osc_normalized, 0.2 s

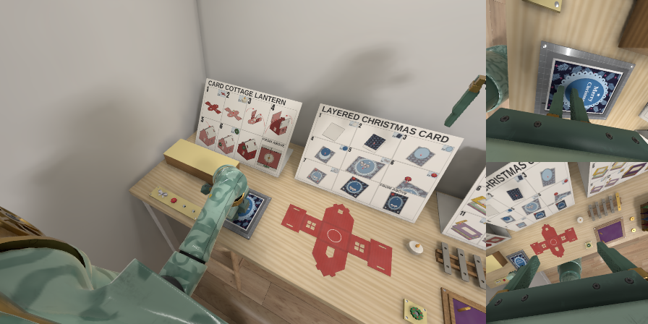R 604 -215 418, 0 0 -100, -17 -99 0, 110. L 425 236 26, 15 0 -99, 99 -1 15, 13. Base. Head 29 46. Camera 106 39 659, 61 33 -72, 48 -88 0

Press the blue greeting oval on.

[0.000, 0.000, 0.000, 0.000, 0.000, 0.000, -1.00, 0.002, -0.001, -0.009, -0.006, 0.124, -0.001, 0.76, 0.000, 0.000, 0.000, 0.000, 0.000]
